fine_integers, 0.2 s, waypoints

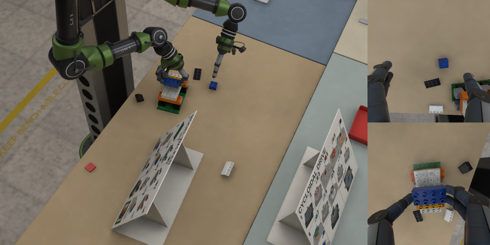R 225 42 131, -2 -1 -100, -94 -33 2, 57, tips 0 -36 144, 12 38 147, -12 38 147. L 331 265 113, 0 0 -100, 9 -100 0, 126, tips 0 79 144, 12 -78 144, -12 -79 144. Base. Camera 941 -926 1536, -32 48 -82, 81 58 2
22457,4228,13083,25506,-18063,-163,5688,0,-3634,14419,1151,3762,14657,-1152,3765,14651,33074,26527,11273,-31359,-1460,19,12610,0,7897,14353,1151,-7847,14417,-1152,-7853,14423,0,0,0

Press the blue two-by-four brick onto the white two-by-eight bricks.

22439,4170,13034,25494,-18103,-195,4225,0,-179,13245,1151,856,13957,-1151,858,13952,33072,26561,11262,-31250,-1505,101,12610,0,7947,14308,1152,-7882,14432,-1152,-7890,14437,18,29,-9
